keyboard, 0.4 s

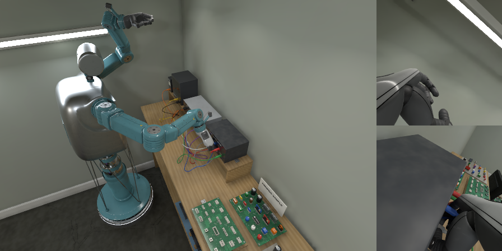R 91 801 801, 14 94 31, 38 24 -90, 0, tips 18 36 105, 19 59 108, 7 43 68. L -203 198 1045, 67 17 -72, -74 13 -66, 18, tips 17 -24 107, 17 -70 108, 7 -43 74. Base. Camera 1743, -2 62 78, 100 4 0

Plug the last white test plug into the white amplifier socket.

R> a7 s3 z11 thumb 0 -3 0 index -1 4 0 middle 0 0 3
